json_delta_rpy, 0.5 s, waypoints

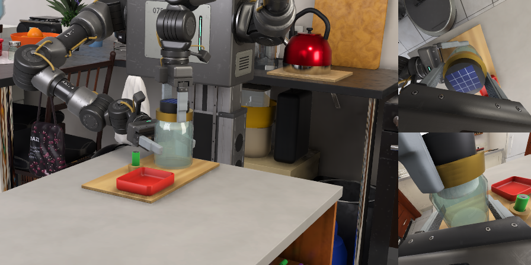R 473 192 935, 33 93 -16, 94 -34 0, 93. L 471 187 1016, 0 0 -100, 64 77 0, 87. Camera 1824 941 1363, -86 -44 -25, -46 89 3

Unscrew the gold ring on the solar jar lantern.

{"right": {"position": {"x": 0.2, "y": 0.2, "z": -0.3}, "rotation": {"roll": -0.5, "pitch": 0.4, "yaw": -0.5}, "grip": 0.75}, "left": {"position": {"x": -0.6, "y": 0.0, "z": 0.9}, "rotation": {"roll": 0.0, "pitch": -0.3, "yaw": 65.5}, "grip": 0.70}}
